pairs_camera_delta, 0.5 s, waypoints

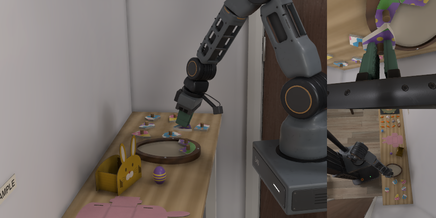R 64 38 1756, -28 85 44, -40 31 -86, 11. Base. Camera 690, -3 -95 -32

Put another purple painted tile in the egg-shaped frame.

position x=-30 y=+61 z=-81 rotation rx=-1.5 ry=-28.8 rz=-9.6 grip=-11 | base forward=+0 left=+0 turn_left=+0.0
